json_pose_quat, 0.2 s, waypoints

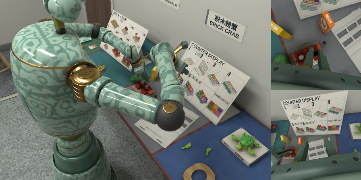R 509 -247 327, 69 12 -71, 17 -98 0, 44. L 501 9 103, 39 -25 -88, -55 -84 0, 15. Base. Camera -123 -872 956, 39 64 -66, 85 -53 0
{"right": {"position": [0.509, -0.247, 0.327], "rotation": [0.034, -0.922, -0.081, -0.376], "gripper": 0.044}, "left": {"position": [0.501, 0.009, 0.103], "rotation": [0.068, 0.930, -0.278, 0.230], "gripper": 0.015}, "base": [0.000, 0.000, 0.000]}

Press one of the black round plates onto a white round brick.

{"right": {"position": [0.509, -0.246, 0.327]}, "left": {"position": [0.501, 0.009, 0.102], "rotation": [0.068, 0.930, -0.279, 0.232], "gripper": 0.000}}
